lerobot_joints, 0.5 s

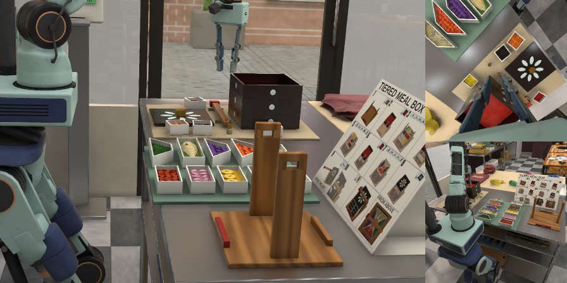R joints -24 40 13 76 -9 66 -24, 524 310 213, -1 -1 -100, -88 47 0, 28. Torso joints 378. Base. Camera 201 -1730 578, 14 95 -28, 99 -13 5
{"j1.pos": -24.0, "j2.pos": 39.9, "j3.pos": 13.1, "j4.pos": 75.7, "j5.pos": -9.2, "j6.pos": 66.0, "j7.pos": -24.1, "grip.pos": 20, "t1.pos": 378.3, "forward.pos": 0.0, "left.pos": 0.0, "turn_left.pos": 0.0}

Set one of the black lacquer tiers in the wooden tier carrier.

{"j1.pos": -29.8, "j2.pos": 59.1, "j3.pos": 17.9, "j4.pos": 44.5, "j5.pos": -15.4, "j6.pos": 77.8, "j7.pos": -47.2, "grip.pos": 20, "t1.pos": 378.3, "forward.pos": -0.1, "left.pos": -0.2, "turn_left.pos": 0.0}
